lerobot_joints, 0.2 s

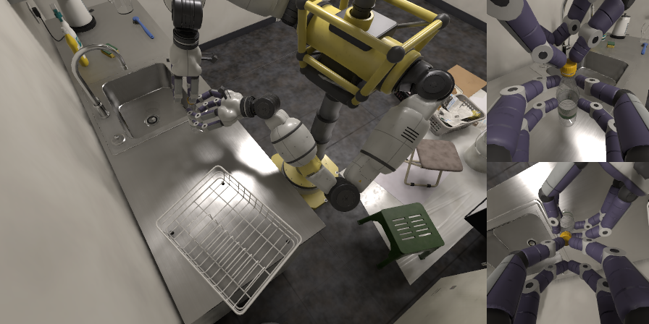R joints 118 39 -98 101 100 -95 -3, 713 -290 245, 20 -10 -98, 45 89 0, 6, tips 30 -18 234, 29 14 235, -29 9 233, -29 -9 232. L joints 53 7 -59 112 -152 61 -62, 682 -274 145, 52 -77 -36, -83 -56 0, 28, tips 30 26 233, 29 -27 233, -29 -34 233, -29 34 234. Torso joints 613. Camera 1032 468 1024, -33 -40 -86, -76 64 0
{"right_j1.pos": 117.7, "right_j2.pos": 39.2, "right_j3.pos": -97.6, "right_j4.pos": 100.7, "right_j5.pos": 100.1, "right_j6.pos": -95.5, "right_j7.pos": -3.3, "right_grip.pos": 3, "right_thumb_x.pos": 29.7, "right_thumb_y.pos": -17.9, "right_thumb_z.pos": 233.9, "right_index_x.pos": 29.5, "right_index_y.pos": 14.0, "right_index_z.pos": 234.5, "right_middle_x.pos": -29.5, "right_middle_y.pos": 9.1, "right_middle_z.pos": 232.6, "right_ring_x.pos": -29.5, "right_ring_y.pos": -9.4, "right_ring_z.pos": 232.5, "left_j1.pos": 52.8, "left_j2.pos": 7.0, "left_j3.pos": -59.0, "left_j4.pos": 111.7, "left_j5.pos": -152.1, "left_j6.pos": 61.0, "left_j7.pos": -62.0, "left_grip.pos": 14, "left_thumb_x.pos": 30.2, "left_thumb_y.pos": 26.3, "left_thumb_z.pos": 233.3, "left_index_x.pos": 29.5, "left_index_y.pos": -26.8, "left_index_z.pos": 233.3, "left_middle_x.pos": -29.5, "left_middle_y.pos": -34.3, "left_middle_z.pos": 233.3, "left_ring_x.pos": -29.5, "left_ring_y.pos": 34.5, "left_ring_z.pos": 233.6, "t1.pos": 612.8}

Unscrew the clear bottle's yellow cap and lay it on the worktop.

{"right_j1.pos": 115.6, "right_j2.pos": 41.6, "right_j3.pos": -94.8, "right_j4.pos": 102.0, "right_j5.pos": 99.9, "right_j6.pos": -92.3, "right_j7.pos": -26.9, "right_grip.pos": 0, "right_thumb_x.pos": 29.5, "right_thumb_y.pos": 14.2, "right_thumb_z.pos": 217.5, "right_index_x.pos": 29.5, "right_index_y.pos": -32.0, "right_index_z.pos": 207.8, "right_middle_x.pos": -29.5, "right_middle_y.pos": -31.1, "right_middle_z.pos": 208.3, "right_ring_x.pos": -29.5, "right_ring_y.pos": 30.7, "right_ring_z.pos": 208.3, "left_j1.pos": 52.7, "left_j2.pos": 7.2, "left_j3.pos": -59.1, "left_j4.pos": 112.0, "left_j5.pos": -152.5, "left_j6.pos": 60.7, "left_j7.pos": -62.1, "left_grip.pos": 6, "left_thumb_x.pos": 29.3, "left_thumb_y.pos": 6.3, "left_thumb_z.pos": 225.2, "left_index_x.pos": 29.5, "left_index_y.pos": 4.2, "left_index_z.pos": 220.5, "left_middle_x.pos": -29.5, "left_middle_y.pos": -4.4, "left_middle_z.pos": 222.8, "left_ring_x.pos": -29.5, "left_ring_y.pos": 4.4, "left_ring_z.pos": 222.6, "t1.pos": 612.7}
